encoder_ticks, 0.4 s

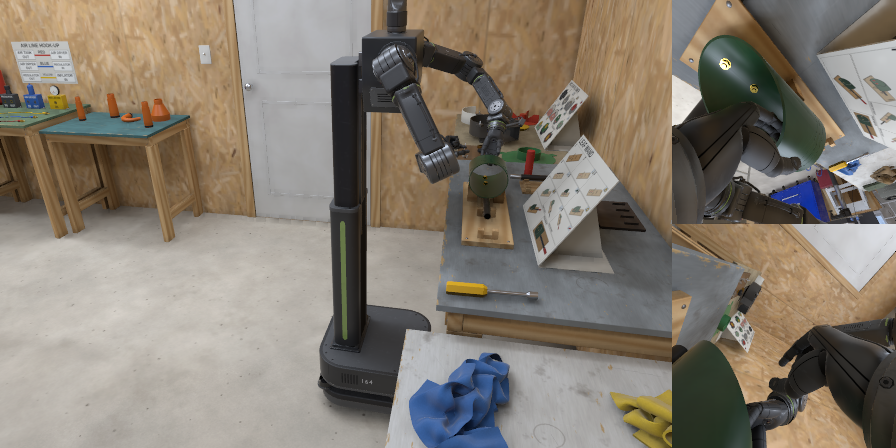R joints 34 29 -109 115 96 45 -146, 295 102 1055, 91 41 -7, -39 90 21, 10, tips 12 23 105, 13 55 105, 5 37 63, -8 34 56, -18 33 50. L joints 69 48 -104 109 109 -34 134, 401 20 1057, -1 -99 -12, 18 -12 98, 30, tips 13 -18 105, 18 -60 105, 4 -61 105, -11 -61 102, -23 -63 91. Torso joints 923. Base. Camera 270 -1672 1595, -23 87 -43, 97 24 -3
2438,2377,811,3353,3139,2561,383,10,12,23,105,13,55,105,5,37,63,-8,34,56,-18,33,50,2837,2589,869,3287,3288,1663,3570,30,13,-18,105,18,-60,105,4,-61,105,-11,-61,102,-23,-63,91,923,0,0,2048

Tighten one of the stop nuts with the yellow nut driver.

2438,2377,811,3353,3139,2561,382,11,12,23,105,12,56,105,5,36,63,-8,34,56,-18,34,50,2825,2644,888,3296,3321,1633,3510,30,13,-18,105,18,-60,106,3,-61,105,-11,-62,102,-23,-63,91,923,0,0,2048
